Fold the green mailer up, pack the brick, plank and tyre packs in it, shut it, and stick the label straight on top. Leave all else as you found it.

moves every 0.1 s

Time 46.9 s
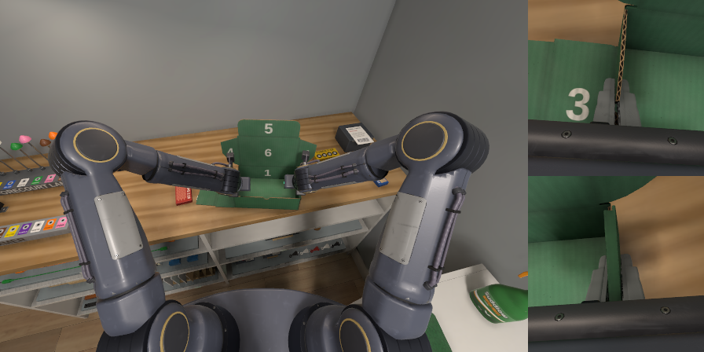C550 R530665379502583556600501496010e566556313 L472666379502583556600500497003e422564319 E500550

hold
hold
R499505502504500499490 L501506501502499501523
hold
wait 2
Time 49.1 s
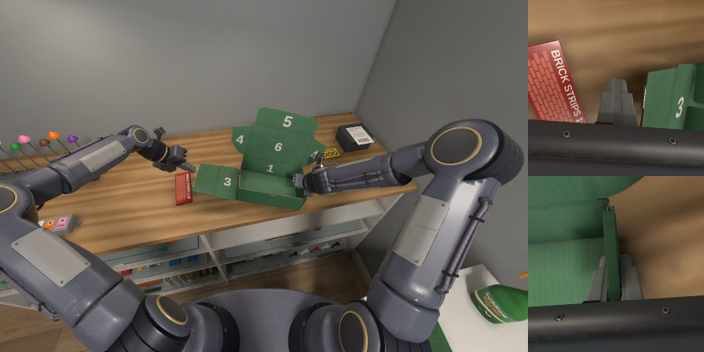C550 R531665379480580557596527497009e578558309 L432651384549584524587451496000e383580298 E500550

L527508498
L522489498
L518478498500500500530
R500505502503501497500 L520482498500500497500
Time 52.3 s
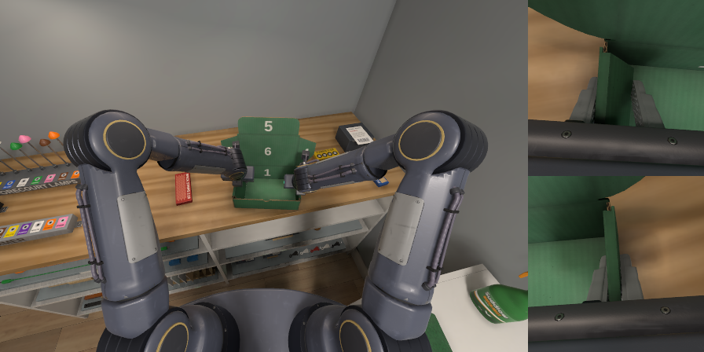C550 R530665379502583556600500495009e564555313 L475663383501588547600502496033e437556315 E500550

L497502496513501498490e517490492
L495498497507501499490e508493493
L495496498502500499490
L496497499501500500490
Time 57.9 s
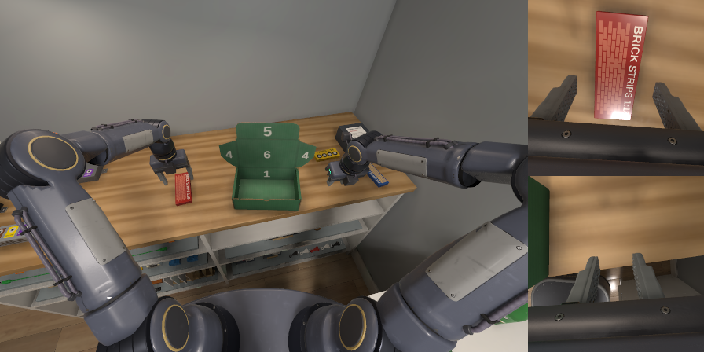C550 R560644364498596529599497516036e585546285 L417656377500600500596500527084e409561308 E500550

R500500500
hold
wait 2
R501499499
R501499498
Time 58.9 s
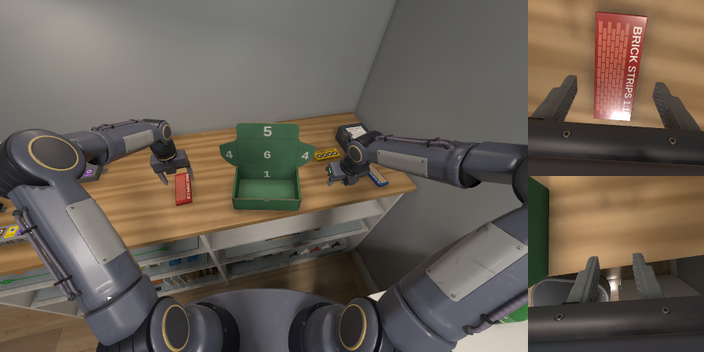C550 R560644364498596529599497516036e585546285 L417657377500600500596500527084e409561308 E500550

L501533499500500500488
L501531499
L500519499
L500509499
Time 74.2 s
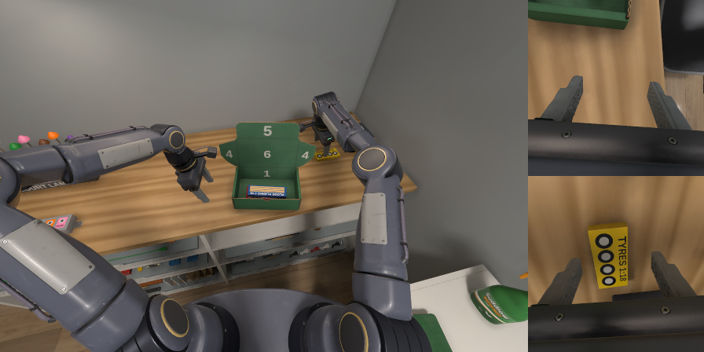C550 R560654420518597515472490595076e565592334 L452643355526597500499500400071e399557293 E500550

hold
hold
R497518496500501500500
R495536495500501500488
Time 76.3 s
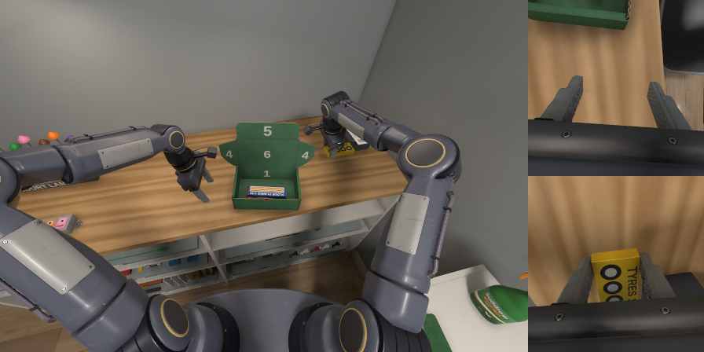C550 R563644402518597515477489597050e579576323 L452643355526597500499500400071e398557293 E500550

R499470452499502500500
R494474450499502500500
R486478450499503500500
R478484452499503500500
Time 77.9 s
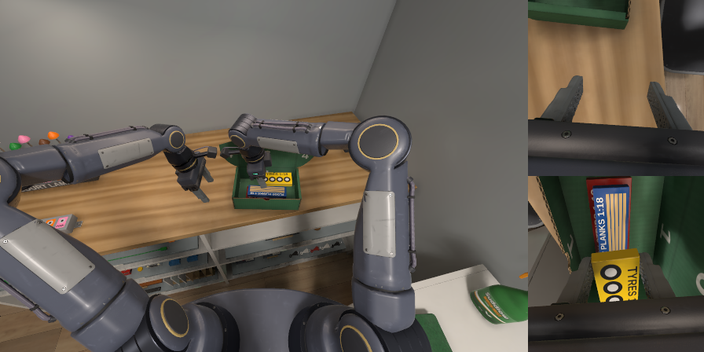C550 R495644368521597509500490600050e550565323 L452643355526597500499500400071e399557293 E500550

R469506504
hold
hold
hold
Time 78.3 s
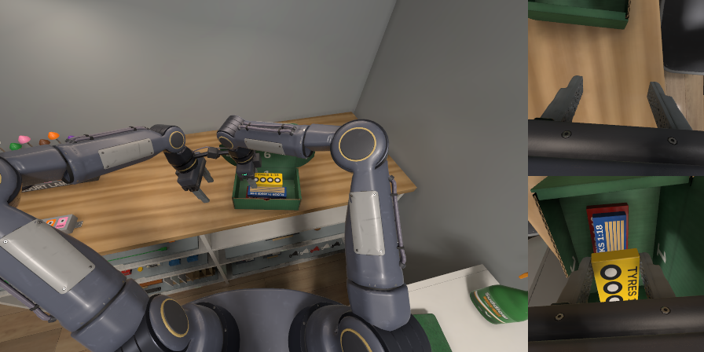C550 R490645369521597509502490599050e543568325 L452643355526597500499500400071e399557293 E500550

R501500499
hold
R502500500
hold
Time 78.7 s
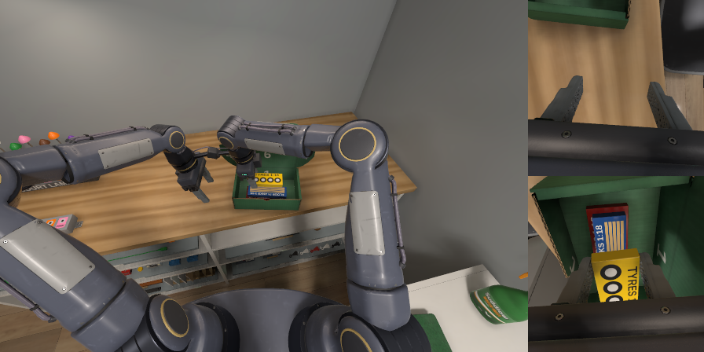C550 R490646369521597509502490599050e543568325 L452643355526597500499500400071e399557293 E500550

hold
hold
R501511498
R502522497
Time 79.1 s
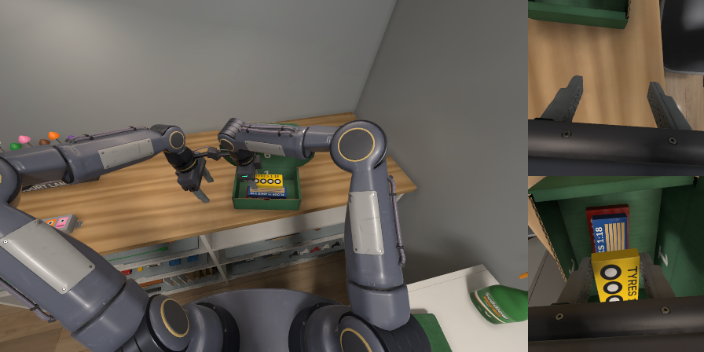C550 R490649369521597509502490600050e543569325 L452643355526597500499500400071e399557293 E500550

R502527497
R501525498500499500500
R501520498
R501512499500500500513
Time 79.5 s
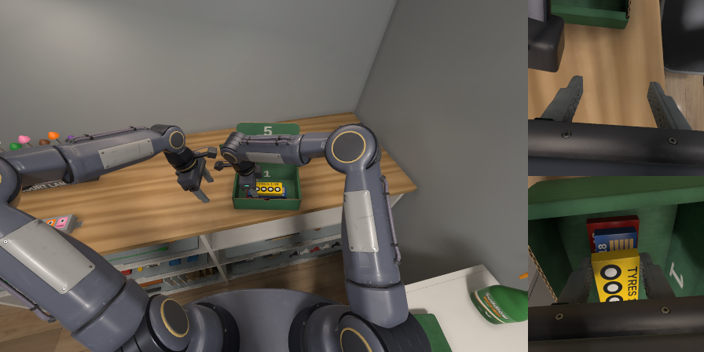C550 R491659368521597509501490600050e542572327 L452643355526597500499500400071e399557293 E500550

R501505499
hold
hold
hold
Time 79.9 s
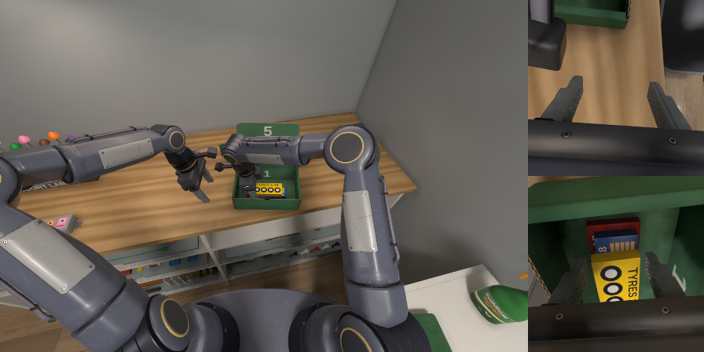C550 R491660368521597509501490600063e542573328 L452643355526597500499500400071e399557293 E500550

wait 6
R501498499
hold
hold
hold
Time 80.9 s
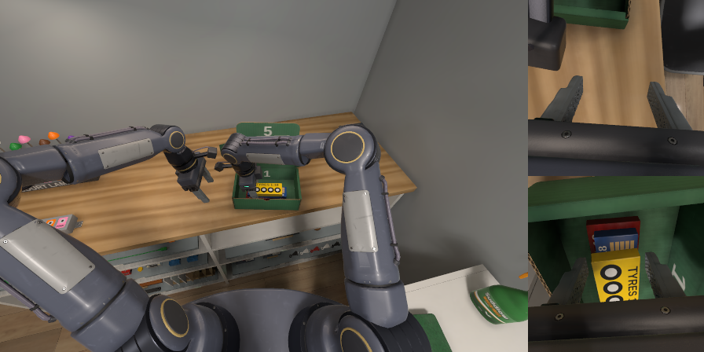C550 R491660368521597509501490600063e542573328 L452643355526597500499500400071e399557293 E500550

R501476499 L500495511500500496500
R503453498500500502500e511482489 L499492522500500491500
R515449494500500510500e537476484 L498490526499500489500
R530461491499499518500 L499490526499500489491
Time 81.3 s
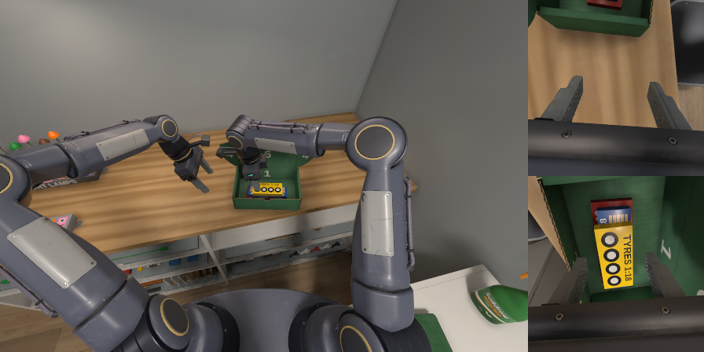C550 R495643367511599509502491600063e550566323 L451640365538593499499499400071e397562296 E500550

R540464493499499523500 L500489527500500489500
R541467494498499525471 L499490525500500489500
R542467495498499526500 L498490526500500488500
R541468497499499525500 L500490526500500488500
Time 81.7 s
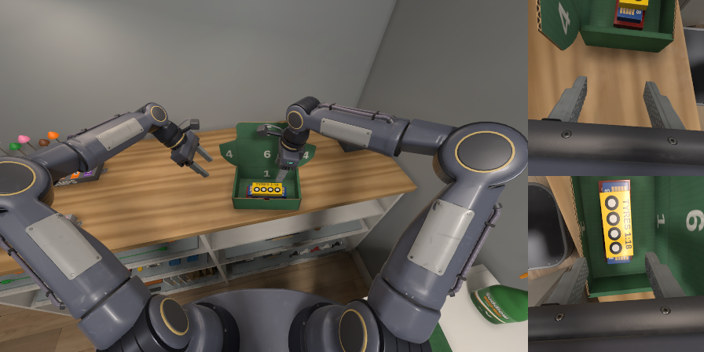C550 R512628365474596507503493600059e580558309 L450636376554584498498499400062e393571303 E500550

R543467500499499526500e556508466 L502489527500500488500
R542468503498499526500e550517473 L505489526500500488500
R541470509498499526500 L506489526500500488500
R537473515498499527500 L505489526500500488500
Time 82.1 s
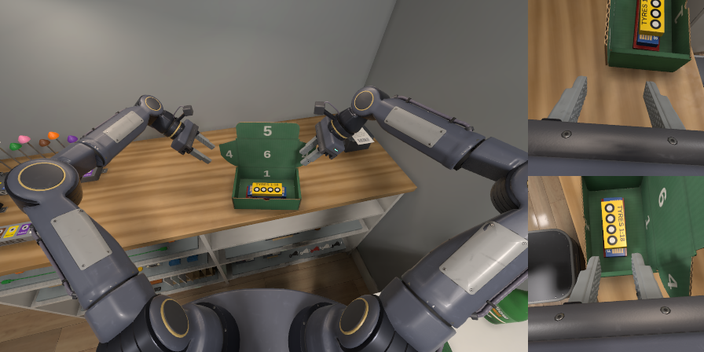C550 R530615368440580506504496600034e601564296 L452631388568573498498499400062e394581312 E500550

R530478525498499527500 L506489526500500488500
R522485534498499527500 L506489527500500489500
R511498541498499526500 L505489527500500489500
R505509541498499525500 L505490524500500489500
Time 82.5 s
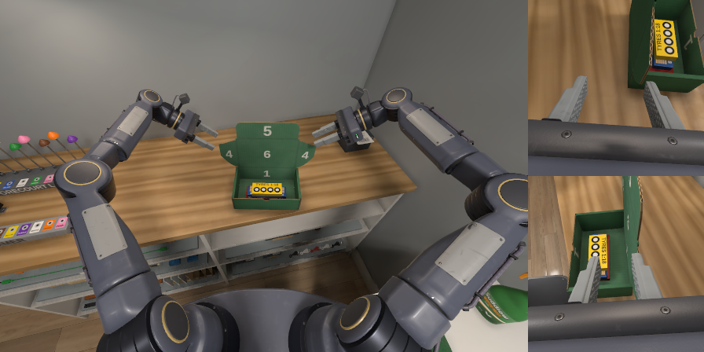C550 R538610383414550503503500600034e609582303 L454626400579561497497499400062e401591322 E500550

R500510526499499516500 L503494514500499493500
R499504507 L501497504
hold
L499499498500500500500
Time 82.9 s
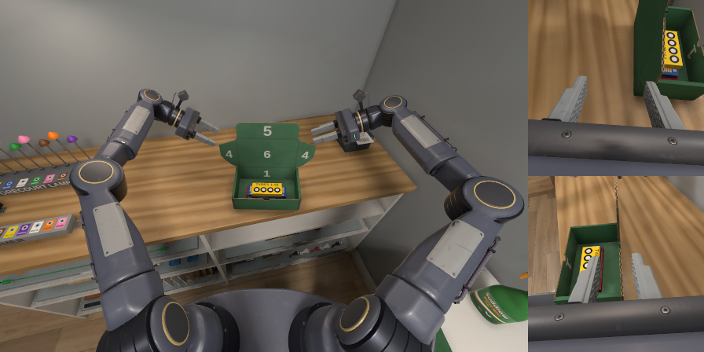C550 R538612387409542502503500600034e608592309 L454625403582557498498499400062e405595325 E500550

hold
hold
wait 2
L500499498
R499500499 L500498498
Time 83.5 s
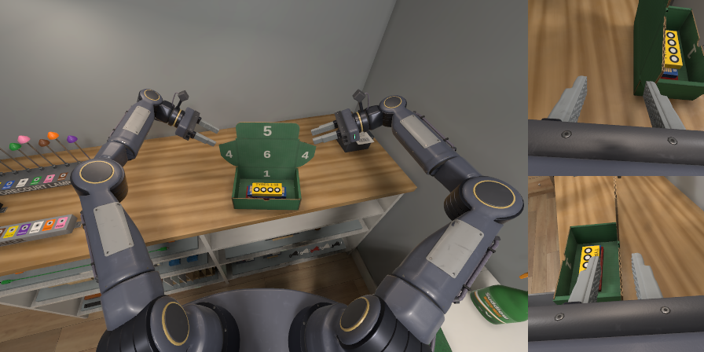C550 R538612387409542502503501600034e608592309 L454626402582557497498498400062e405595325 E500550

hold
hold
hold
R485506500498501500497 L505502498499500500500
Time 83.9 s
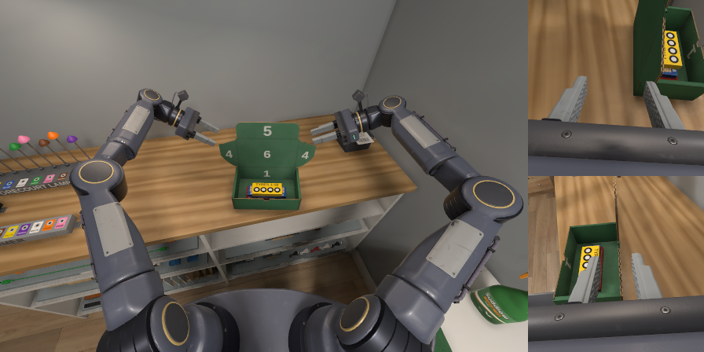C550 R537613387409542502503501600034e608592309 L455625402582557497498498400062e405595325 E500550

R471513501497501500495 L510505498498501500500
R465515502497501500500 L511506499498501500500
R465515502497501500500 L511506499498501500500
R465516500498501500491 L512506498497501500500
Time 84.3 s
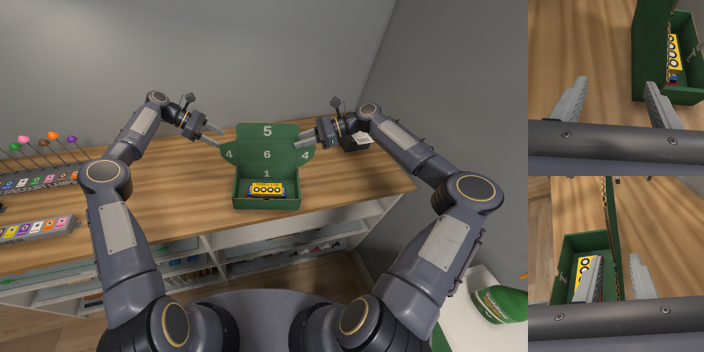C550 R522620388409542501504506600022e604594314 L460628402582557494496495400062e407596327 E500550

R469514499499500500471e490511513 L511505499
R481508499500500500500 L507503499499500500500
R494502499
L500499498
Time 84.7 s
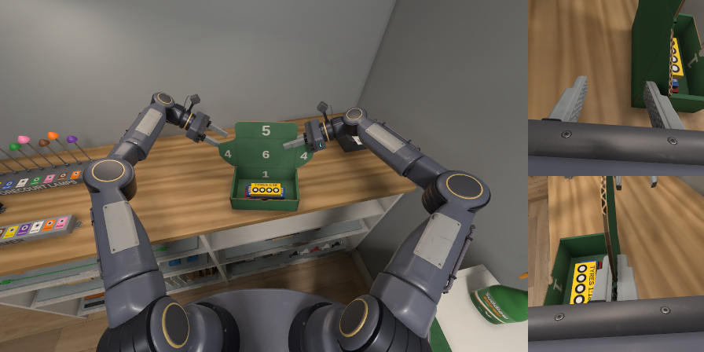C550 R515623388409542501504506600003e602596317 L462630402582557493496493400062e408597328 E500550

L499499497
L499498489
L500498480e478494486
L502497477500500499500
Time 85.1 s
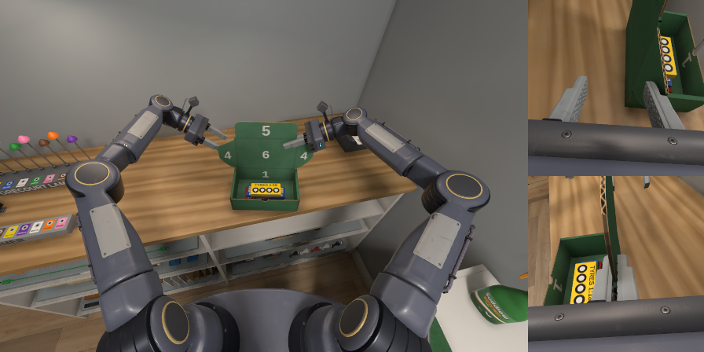C550 R515623388409542500503506600003e602596317 L462629397582557493497493400062e403595324 E500550

L505497479500500498500
L509497482500500497500
L512497483499500496500
R500501501 L514497485499500495500
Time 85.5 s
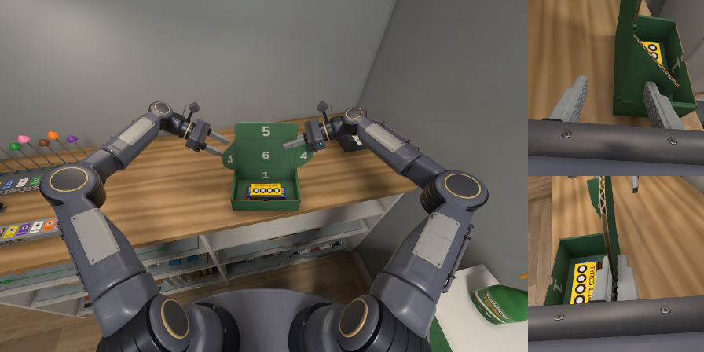C550 R515623388409542499502506600003e601597317 L466629390584553494497493400062e396592318 E500550

L516497487500500494496
L519498490500500493500
L520499492499500493490
L522500495499500494500
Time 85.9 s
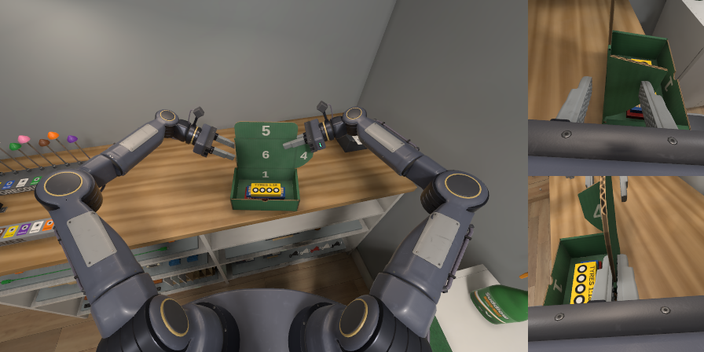C550 R515623389409542501504506600003e602596317 L474628386589545493496493400052e393594317 E500550

L522499498500500494490
L521500500500500494500
L519500501500499495491
L518500502500499496500
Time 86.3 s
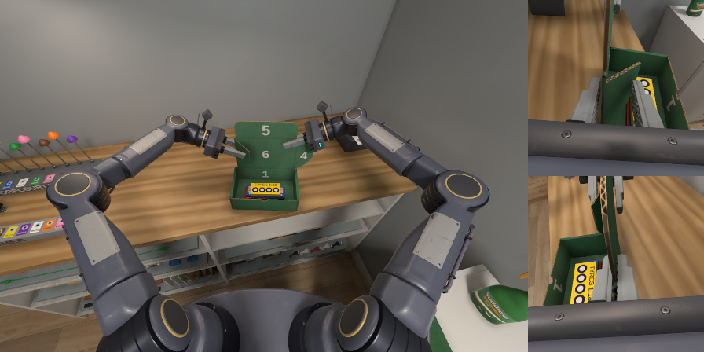C550 R515623389409542501504506600003e602596317 L482628387592538494496493400033e395598319 E500550

L515499503500500496491
L512499504500501497500
L509500504500502498476
L506500502
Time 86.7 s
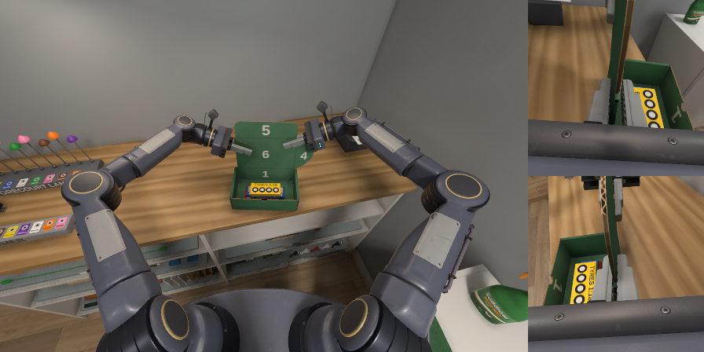C550 R515623389409542501504506600003e602596317 L487628388594534491493493400011e398601323 E500550

hold
hold
R500501498500500500527
hold
hold
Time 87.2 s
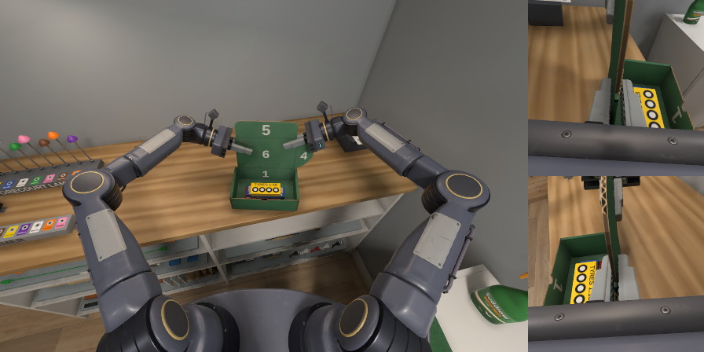C550 R515623389409542501504507600012e602596317 L487628388594534491493493400010e398601323 E500550

hold
hold
L500500499
R503499499501500499500
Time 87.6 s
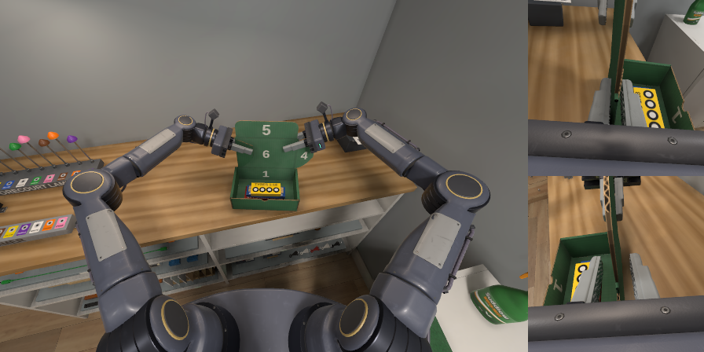C550 R515623388409542501504506600030e602596317 L487628388594534491493493400010e398601323 E500550

R517502497500500495500
R532505495499499490500
R539507495500499487500
R539507494500499486500
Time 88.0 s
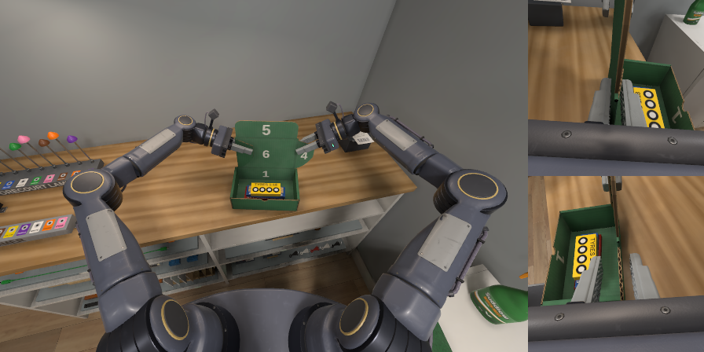C550 R528626387417555501504506600030e604591313 L487628388594534491493493400010e398601323 E500550

R539507494499499487500
R536505493499499487500
R523503487500499488500
R505499481500499489500
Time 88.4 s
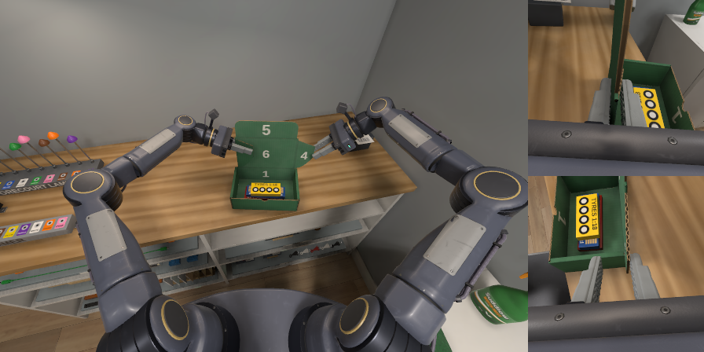C550 R541628383428569499504506600030e605584309 L487628388594534491493493400010e398601323 E500550

R494497478499499490500
R488496478500499491500
R480496479501499492500 L500500500501499500500
R475496482502500493500 L500500499503498500500
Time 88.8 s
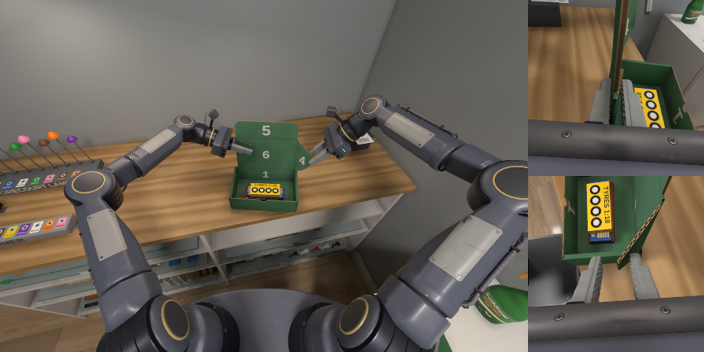C550 R535627374438579499505505600030e603575304 L487628388594534490492494401010e399601323 E500550

R473497487504500494500 L500500497505498500500
R477499492506499496497 L500500494507499500500
R484502491512499498500e503492489 L500500490512499500500
R491506489518500499492 L500501485517499500500
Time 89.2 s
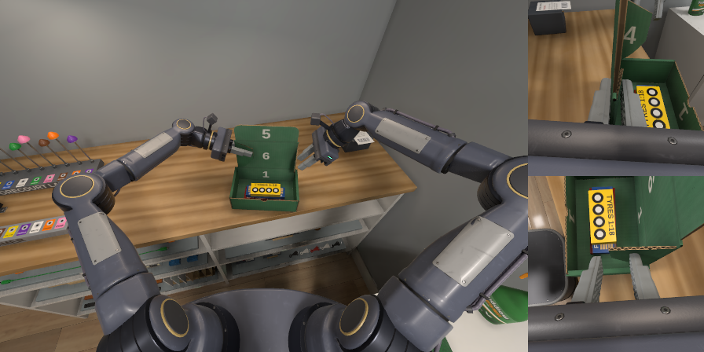C550 R527627370443582510505491599030e602568300 L487629385594534496493508401010e395601320 E500550

R496509486523500499500 L500503481522499500500
R497512484525500499494 L500505479525500500500
R498512485523500500500 L500507480525500500500
R499511488520500500497 L500508482522501499500
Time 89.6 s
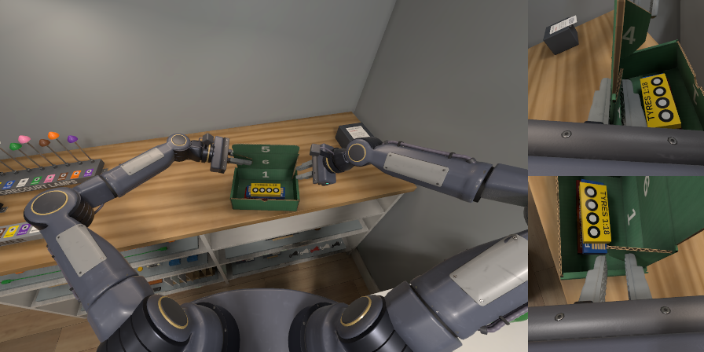C550 R526633365444574537504458591016e605562287 L487631378594532509494542410010e385603311 E500550

R499511491518500500500 L500509484520501499500
R499511491517500500500 L500510485520500500500
R499510492516500499500 L500511486519500500500
R499510493515499499500 L500511487519501500500
